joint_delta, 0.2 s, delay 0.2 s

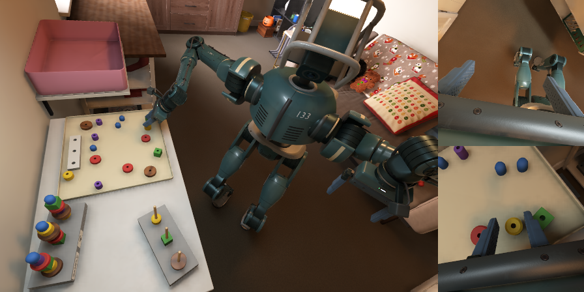R joints 99 113 -121 139 29 -76 -88, 293 -504 59, 38 -52 -77, -80 -59 0, 41. L joints 145 69 -106 121 -55 110 -125, 300 292 320, 0 0 -100, 0 -100 0, 110. Torso joints 299. Base. Camera 753 79 778, -60 -26 -76, -57 80 17

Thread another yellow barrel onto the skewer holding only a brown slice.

R486482468483468523534500 B500500500
